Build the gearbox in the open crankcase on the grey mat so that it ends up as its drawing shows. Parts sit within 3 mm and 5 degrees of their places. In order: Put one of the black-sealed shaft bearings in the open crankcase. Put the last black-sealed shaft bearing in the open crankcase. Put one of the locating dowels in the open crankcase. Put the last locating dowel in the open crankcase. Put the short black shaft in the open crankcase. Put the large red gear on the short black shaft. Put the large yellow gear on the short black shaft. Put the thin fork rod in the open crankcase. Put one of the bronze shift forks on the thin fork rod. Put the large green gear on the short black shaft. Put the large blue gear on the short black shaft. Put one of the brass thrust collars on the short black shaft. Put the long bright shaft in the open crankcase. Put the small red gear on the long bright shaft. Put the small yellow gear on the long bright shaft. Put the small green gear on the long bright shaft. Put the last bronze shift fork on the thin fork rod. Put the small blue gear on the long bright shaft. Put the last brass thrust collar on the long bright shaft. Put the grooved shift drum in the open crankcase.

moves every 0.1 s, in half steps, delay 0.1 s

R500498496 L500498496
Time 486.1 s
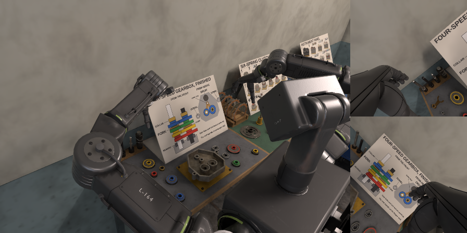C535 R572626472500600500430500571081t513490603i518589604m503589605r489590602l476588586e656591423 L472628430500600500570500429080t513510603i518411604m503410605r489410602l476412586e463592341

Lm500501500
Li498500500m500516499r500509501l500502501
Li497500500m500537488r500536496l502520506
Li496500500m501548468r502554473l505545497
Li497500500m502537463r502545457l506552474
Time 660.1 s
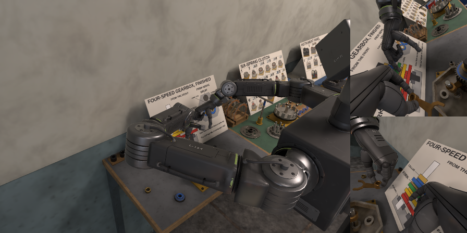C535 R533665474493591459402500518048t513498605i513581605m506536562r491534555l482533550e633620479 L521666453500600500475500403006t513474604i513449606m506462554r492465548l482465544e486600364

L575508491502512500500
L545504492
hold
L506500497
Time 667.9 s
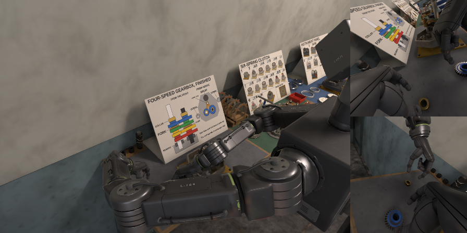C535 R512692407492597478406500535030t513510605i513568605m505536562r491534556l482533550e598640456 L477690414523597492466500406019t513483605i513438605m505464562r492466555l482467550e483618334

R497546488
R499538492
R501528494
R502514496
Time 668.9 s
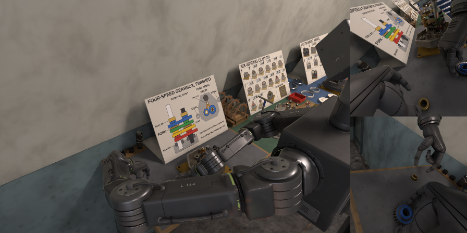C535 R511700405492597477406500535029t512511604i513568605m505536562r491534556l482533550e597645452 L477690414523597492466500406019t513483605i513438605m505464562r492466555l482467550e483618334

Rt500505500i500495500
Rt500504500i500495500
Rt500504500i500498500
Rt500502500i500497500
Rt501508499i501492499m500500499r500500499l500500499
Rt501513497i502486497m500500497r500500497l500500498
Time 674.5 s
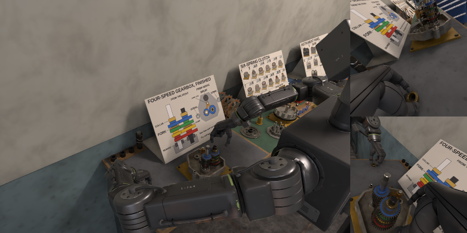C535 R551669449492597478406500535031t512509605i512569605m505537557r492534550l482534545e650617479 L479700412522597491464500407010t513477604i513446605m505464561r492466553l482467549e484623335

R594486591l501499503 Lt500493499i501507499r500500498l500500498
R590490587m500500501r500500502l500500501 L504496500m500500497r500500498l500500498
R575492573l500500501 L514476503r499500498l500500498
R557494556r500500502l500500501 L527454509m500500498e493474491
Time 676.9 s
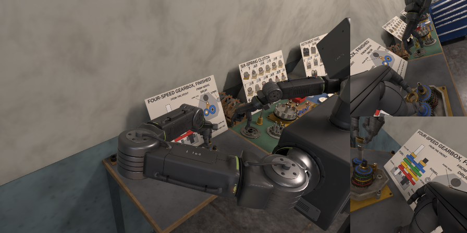C535 R577665475492597477406500534032t512509605i513570605m505537562r492534556l482533550e675607471 L537656435523597492465500406011t513477604i513445605m505463553r492464547l481465543e483597354

hold
L498500498
R498498496
L498500496
hold
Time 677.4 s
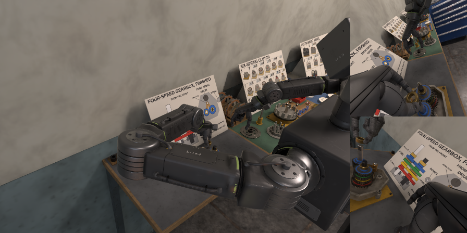C535 R577665475492597477406500534032t512509605i513570605m505537562r492534556l482533550e675607471 L537656435523597492465500406011t513478604i513446605m505463554r492464548l482465544e483598353

hold
hold
L502504498
L502508498
L502512498
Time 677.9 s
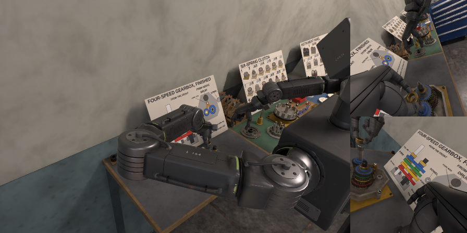C535 R576665475492597477406500534032t512509605i513570605m505537562r492534556l482533550e675607472 L537656435523597492465500406011t513478604i513446605m505463554r492464548l482465544e483598353

L500516498
L500522498
L500532498
L500546498
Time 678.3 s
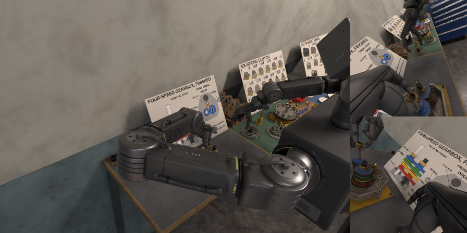C535 R576665475492597477406500534032t512509605i513570605m505537562r492534556l482533550e675607472 L537659435523597492465500406011t513478604i513446605m505463554r492464548l482465544e483599354

L500556496
L500552498e503524510
L500540496e501516506
L500522498e501506506
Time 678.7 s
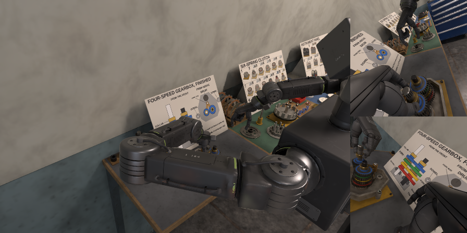C535 R576665475492597477406500534032t512509605i513570605m505537562r492534556l482533550e675607472 L537669435523597491465500406011t513478604i513446605m505463554r492464548l482465544e483604355

hold
L500500498
hold
hold
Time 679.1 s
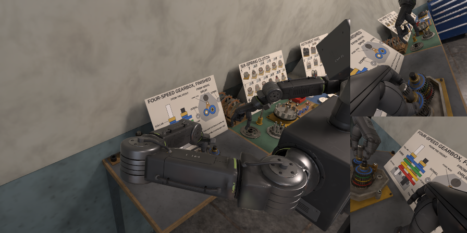C535 R576665475492597477406500534032t512509605i513570605m505537562r492534556l482533550e675608471 L537671435523597492465500406011t513478604i513446605m505463554r492464548l482465544e484604356

Lt500496499i500503499
L500496498t501500500i500501500
Lt500501500i500499500
L498496498500498500500t500502500i500498500
L482490500500492502500t499502500i500498500
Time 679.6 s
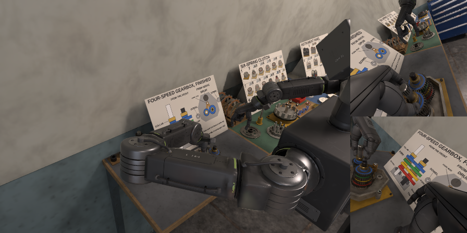C535 R576665475492597477406500534032t512509605i513570605m505537562r492534556l482533550e675608472 L537670435523597492465500406013t513479604i513444605m505463554r492464548l482465544e484604356

L459486504502486504500t500503500i500497500
L425486511501474506500t500503500i500496500m500500501r500500501l500500501
L396490516503464508500t500503500i500496500m500501504r500502503l500500502
L380494521503458510500m500500505l500502504
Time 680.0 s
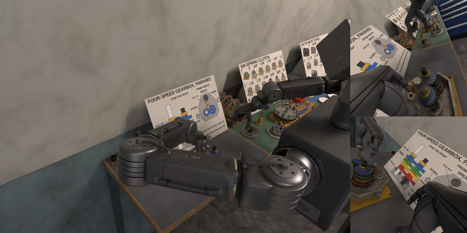C535 R577665475492597477406500534032t512509605i513570605m505537562r492534556l482533550e675608472 L531669437521597494472500404017t513481604i513441605m505463554r492464549l482465544e483603353

L373496522503456510500m500500505r500500502
L371496522501456510500i500499500m500500505r500500502l500500502e497494486
L371496522501456510500l500500501e499490494
L373498526503456512500r500500502l501501502e499492506
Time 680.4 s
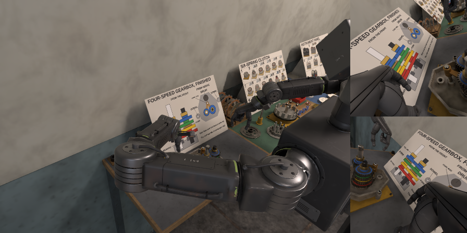C535 R576665475492597477406500534032t512509605i513570605m505537562r492534556l482533550e675608472 L506668441516599500501500400020t513483604i513438605m505463561r492466552l482466548e482603349

L377496531503454512500r500500502
L386496542503454512500l500500501
L395496552501454512500r500500502l500500501
L407498570499456512500
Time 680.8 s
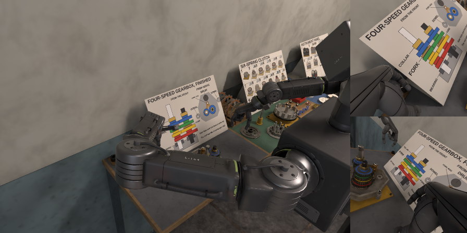C535 R576665475492597477406500534032t512509605i513570605m505537562r492534556l482533550e676608471 L485668448510599505528502404020t513483604i513438605m505463562r492466554l482467549e482602350

L418498585499456512500e531506601
L431498598499456514500
L440498603499458514500
L455500590499464512500
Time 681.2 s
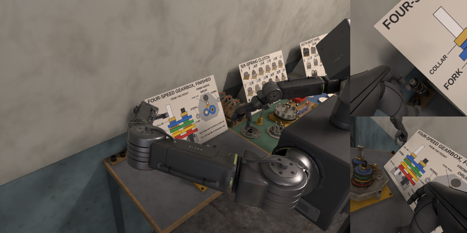C535 R576665475492597478406500534032t512509605i513570605m505537562r492534556l482533550e675608472 L470668462502600504551502414020t513483604i513438605m505463562r492466555l482468550e487603365

L469498569499472508500
L484498539
L493498515502492504500
hold
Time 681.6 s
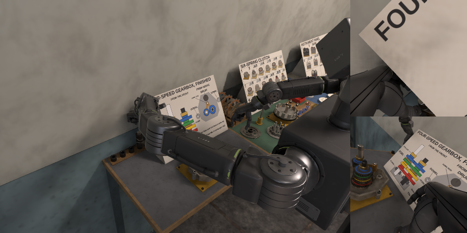C535 R577665475492597477406500534032t512509605i513570605m505537562r492534556l482533550e675607471 L464668474498600503564503423020t513483604i513438605m505463562r492466555l482468550e496606382

L500498498
hold
hold
hold
